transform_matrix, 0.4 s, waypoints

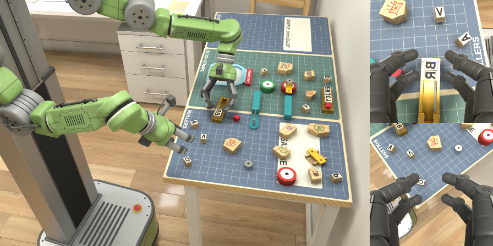R 479 -66 180, 31 55 -78, 88 -48 1, 32, tips 18 -24 146, 18 23 146, -18 23 146, -18 -23 146. L 504 229 58, 1 -60 -80, -100 -1 0, 37, tips 18 26 147, 18 -27 147, -18 -27 147, -18 26 147. Base. Camera 776 -738 916, -28 68 -68, 94 33 -6
right matrix: 0.373 0.876 0.307 0.479 0.685 -0.483 0.546 -0.066 0.626 0.007 -0.780 0.180; gripper: 0.032; thumb: 0.018 -0.024 0.146; index: 0.018 0.023 0.146; middle: -0.018 0.023 0.146; ring: -0.018 -0.023 0.146
left matrix: 0.011 -1.000 0.008 0.504 -0.797 -0.014 -0.604 0.229 0.604 0.001 -0.797 0.058; gripper: 0.037; thumb: 0.018 0.026 0.147; index: 0.018 -0.027 0.147; middle: -0.018 -0.027 0.147; ring: -0.018 0.026 0.147
base: 0.000 0.000 0.000

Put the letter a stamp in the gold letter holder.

right matrix: 0.020 1.000 0.018 0.459 0.766 -0.027 0.642 0.030 0.642 0.001 -0.766 0.180; gripper: 0.036; thumb: 0.018 -0.026 0.147; index: 0.018 0.026 0.146; middle: -0.018 0.026 0.146; ring: -0.018 -0.026 0.146
left matrix: 0.170 -0.979 0.113 0.513 -0.807 -0.204 -0.554 0.248 0.566 0.002 -0.825 0.137; thumb: 0.018 0.027 0.147; ring: -0.018 0.028 0.147
